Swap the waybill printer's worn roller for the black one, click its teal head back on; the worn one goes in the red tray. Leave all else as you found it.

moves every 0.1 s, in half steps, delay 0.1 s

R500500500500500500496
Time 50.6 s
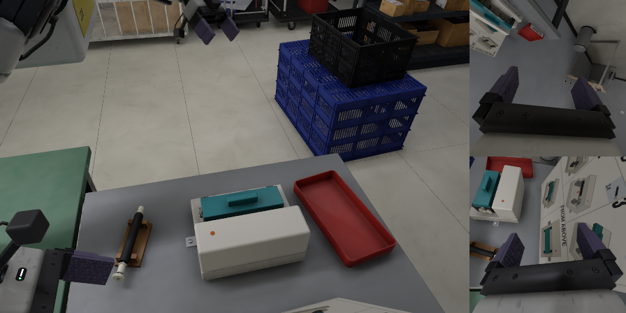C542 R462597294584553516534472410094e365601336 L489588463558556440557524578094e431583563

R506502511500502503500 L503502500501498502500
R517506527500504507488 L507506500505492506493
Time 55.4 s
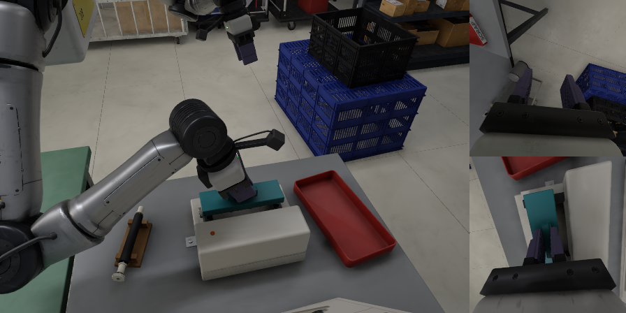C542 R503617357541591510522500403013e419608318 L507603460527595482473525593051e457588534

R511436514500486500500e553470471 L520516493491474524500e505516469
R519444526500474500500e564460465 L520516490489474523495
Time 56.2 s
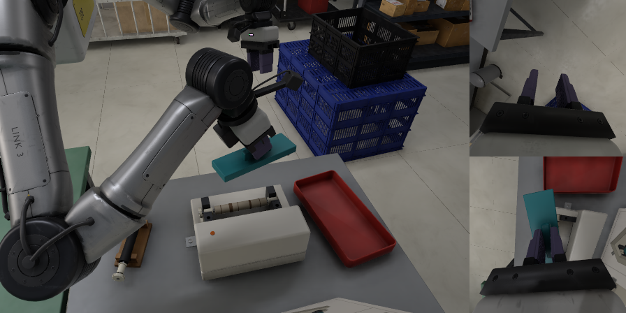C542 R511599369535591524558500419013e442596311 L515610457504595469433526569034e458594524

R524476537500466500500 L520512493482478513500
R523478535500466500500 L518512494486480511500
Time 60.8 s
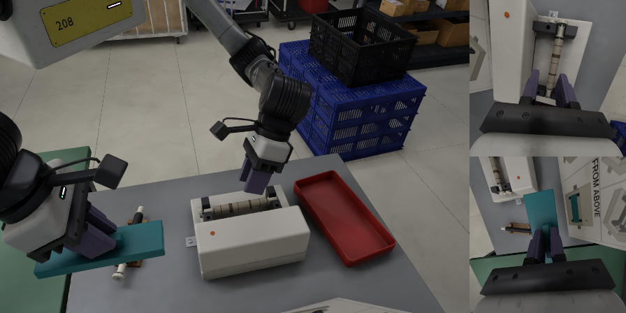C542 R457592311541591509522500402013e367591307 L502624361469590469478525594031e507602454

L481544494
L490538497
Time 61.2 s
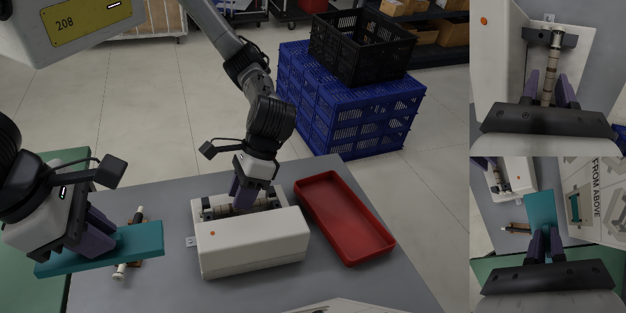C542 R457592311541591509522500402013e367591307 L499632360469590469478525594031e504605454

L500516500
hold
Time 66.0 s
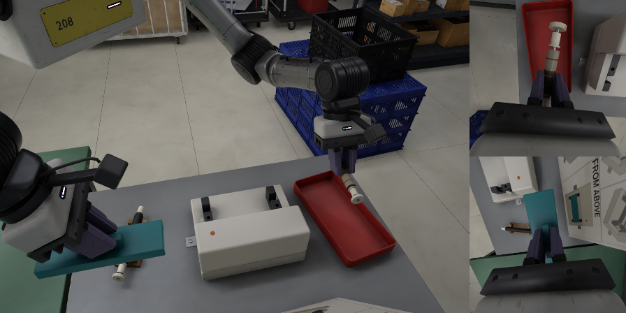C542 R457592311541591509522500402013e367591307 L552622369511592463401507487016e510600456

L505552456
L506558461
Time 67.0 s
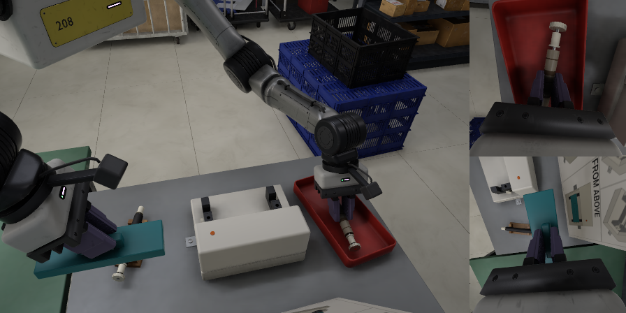C542 R457592311541591509522500402013e367591307 L554642361511592463401507488016e505601447

hold
hold
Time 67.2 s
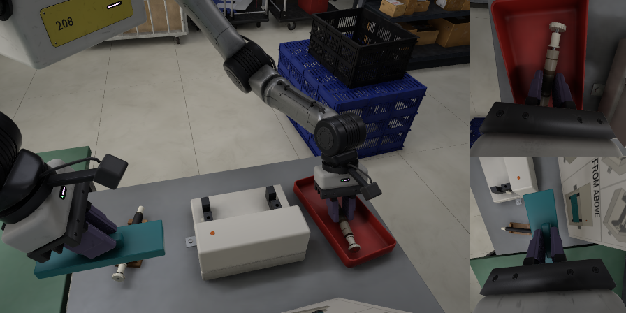C542 R457592311541591509522500402013e367591307 L554642361511592463401507488029e505601447

hold
hold
L500480500
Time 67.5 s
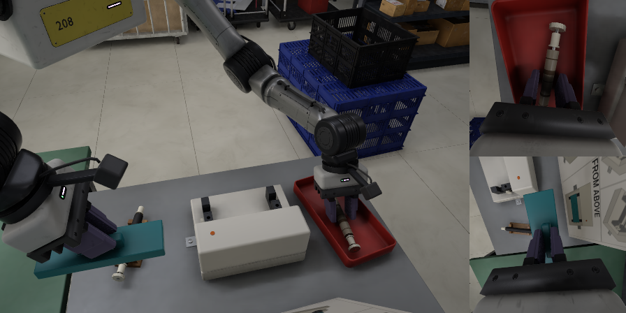C542 R457592311541591509522500402013e367591307 L554642361511592463401507488030e505601447

L500458500
L502434499
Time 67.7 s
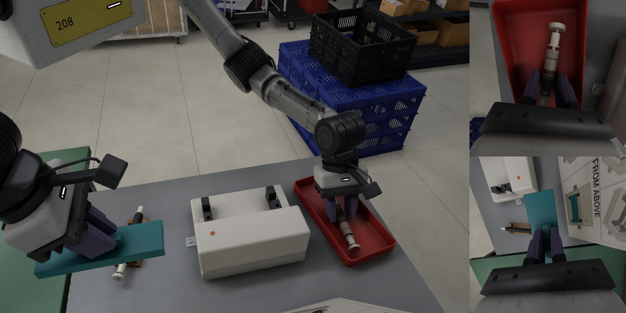C542 R457592311541591509522500402013e367591307 L554640361511592463401507488030e506600448

L500420500
L487408499
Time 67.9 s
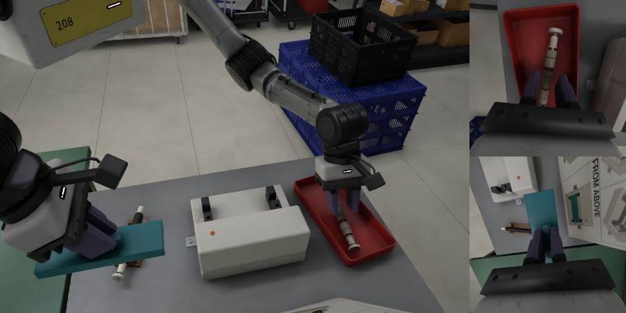C542 R457592311541591509522500402013e367591307 L554632361511592463401507488030e508599448

L469408498
L436434497499502498500
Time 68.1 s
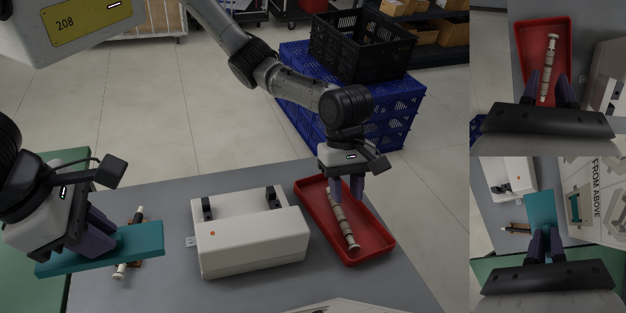C542 R457592311541591509522500402013e367591307 L552622361512592463401507488030e509598448

L408464496500504497500
L389490497500506497500
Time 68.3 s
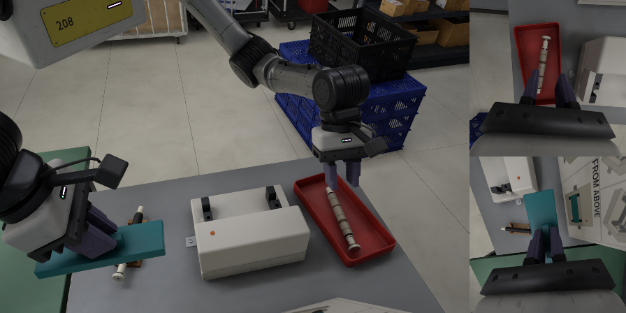C542 R457592311541591509522500402013e367591307 L541615361512592463401509489030e507600449

L386498497500506497500
L386502497502504496500
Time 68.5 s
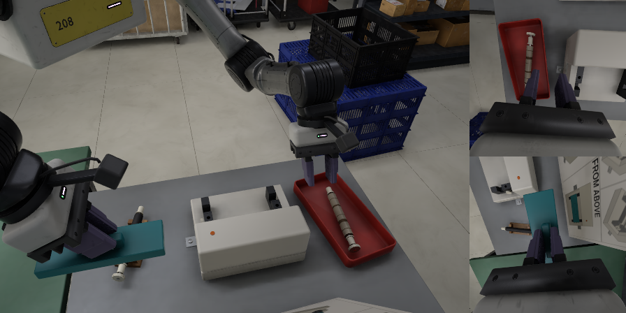C542 R457592311541591509522500402013e367591307 L529615360513592462401510491030e503604450

L388502496502504496500
L386504494500504497500
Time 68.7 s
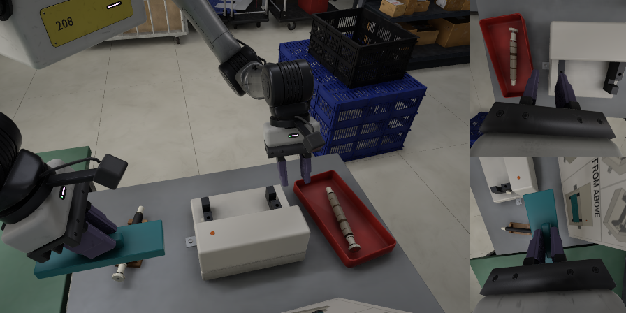C542 R457592311541591509522500402013e367591307 L520615360514592463401512492030e499607450

L386502494502506499500
L388502496502506499500
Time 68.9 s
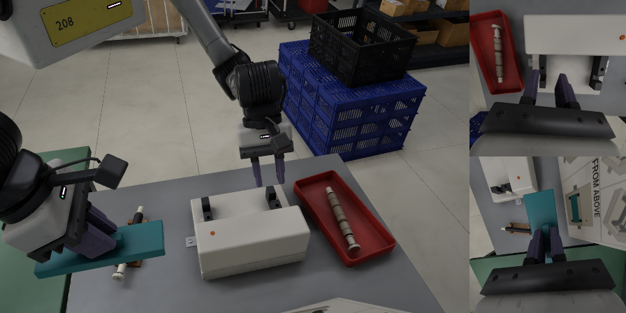C542 R457592311541591509522500402013e367591307 L508615360514592463401513493030e494610449

L388500496500504497503
L389500497500504497500
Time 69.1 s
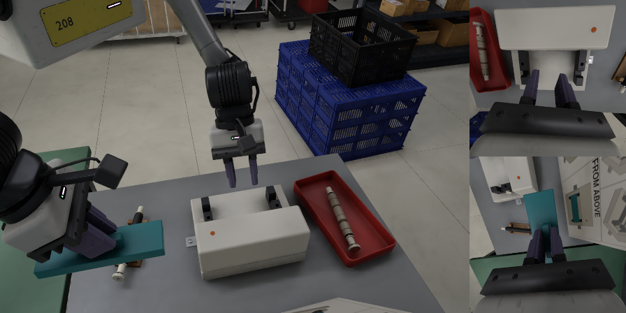C542 R457592311541591509522500402013e367591307 L493615359515592463401514496030e489613448

L389500497500504497500
L389500497500504497500
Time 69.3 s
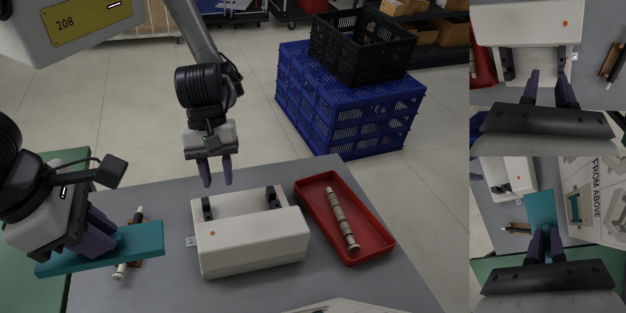C542 R457592311541591509522500402013e367591307 L481615359515591463401515497033e484615446

L388500496500506497500
L389500495500506497500
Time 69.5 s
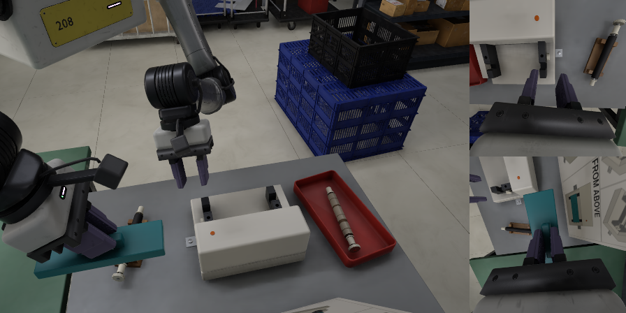C542 R457592311541591509522500402013e367591307 L472615359516591462401516498033e478616444

L393502497499504496500
L406516497500504497500
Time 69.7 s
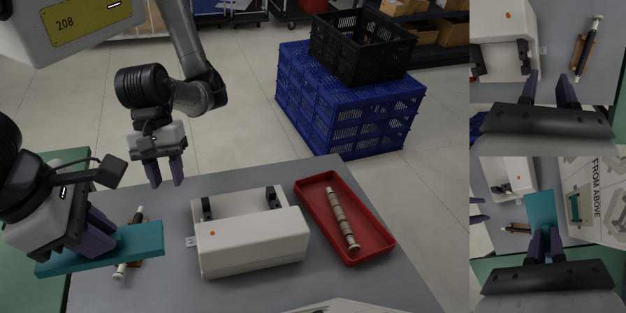C542 R457592311541591509522500402013e367591307 L458615358517591462402518501033e472617441

L427530499
L460536500502502499500
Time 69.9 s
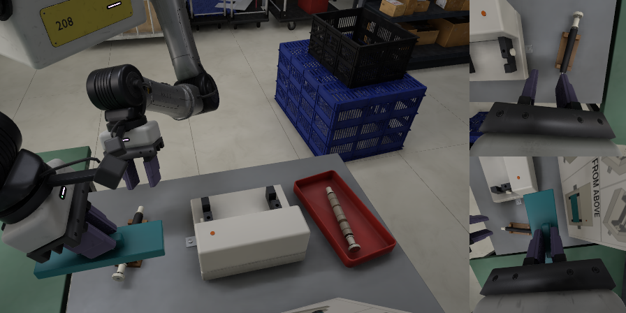C542 R456592311541591509522500402013e367591307 L449618358517591462402519502033e468618441

L484534499
L497522500
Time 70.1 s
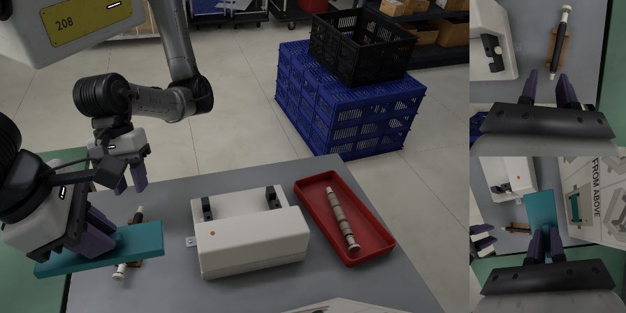C542 R456592311541591509522500402013e367591307 L447621358517591462402519502033e467619442

hold
hold
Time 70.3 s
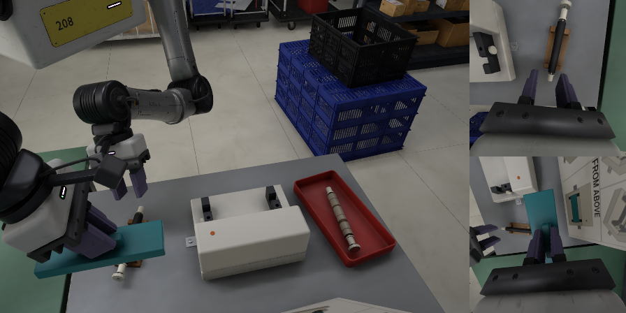C542 R457592311541591509522500402013e367591307 L447623358517591462402519502033e467619442

hold
L502512486
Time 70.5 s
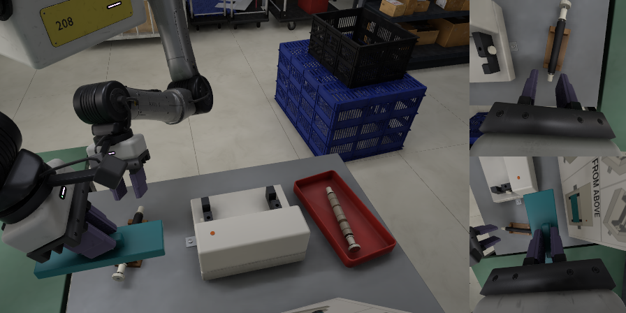C542 R457592311541591509522500402013e367591307 L447623358517591462402519502033e467619442

L500524470
L498532457e511486477
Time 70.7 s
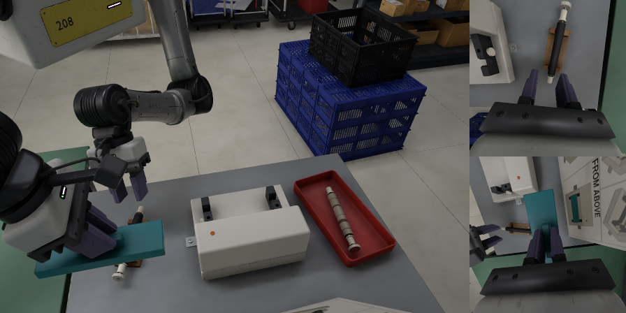C542 R457592311541591509522500402013e367591307 L447625355517591462402519502033e466619441

L497534452500502500497e517482473
L501538454e509486476
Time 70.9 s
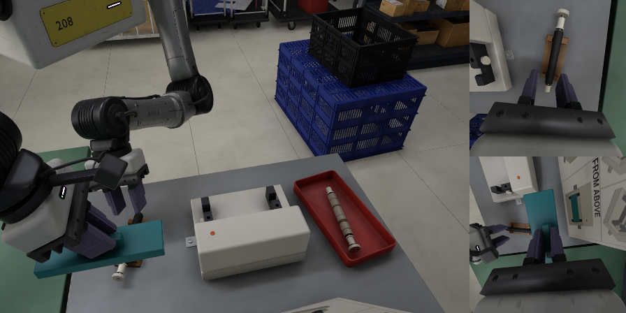C542 R457592311541591509522500402013e367591307 L447630349517591462402520503033e468617438

L499540461e509486478
L497538472e515486484
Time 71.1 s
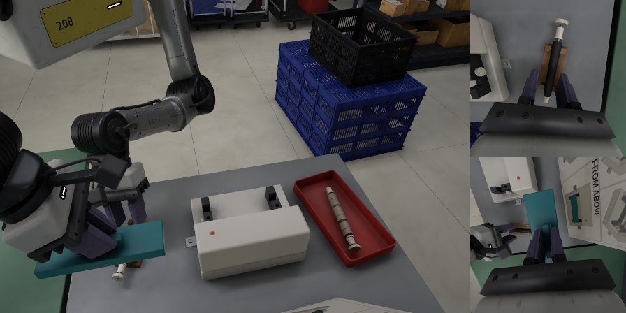C542 R457592311541591509522500402013e367591307 L447634345517591462402519503030e469615435

L500534483e512492493
L500532493e504500502
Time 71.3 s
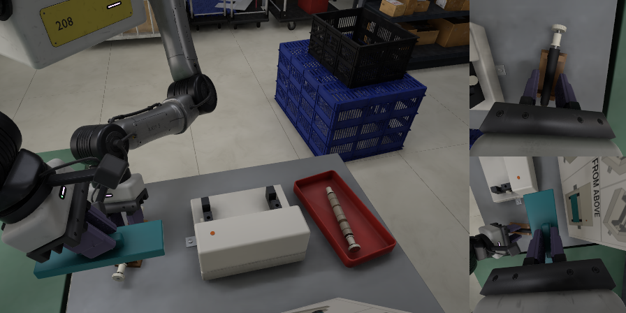C542 R457592311541591509522500402013e367591307 L447638343517591462402519503030e470614434

L499526498
L498516501
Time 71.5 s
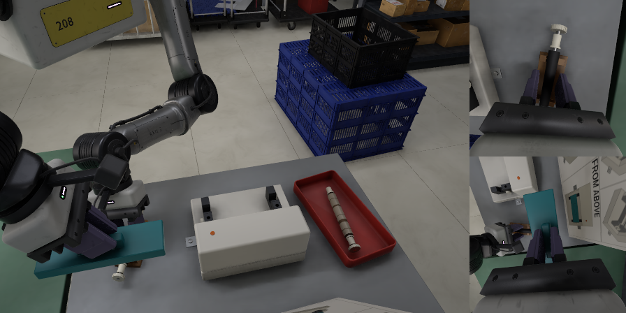C542 R457592311541591509522500402013e367591307 L447640343517591462402519503030e470614435

hold
hold
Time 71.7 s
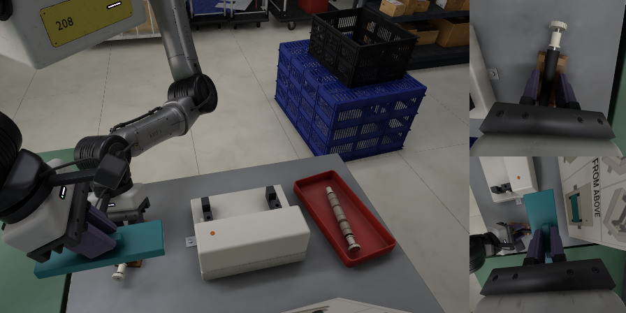C542 R457592311541591509522500402013e367591307 L447641344517591462402519503030e470614435

L500500500500500500470
L500500500
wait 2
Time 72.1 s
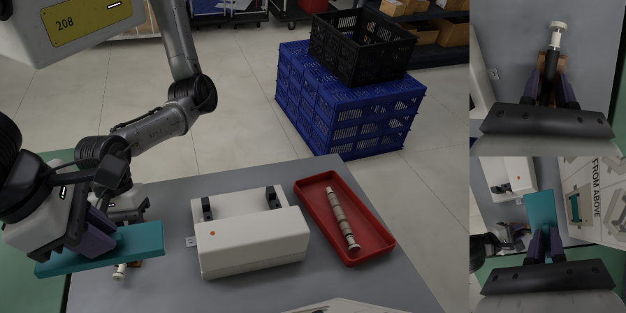C542 R457592311541591509522500402013e367591307 L447641344517591462402519503025e470614435

hold
hold
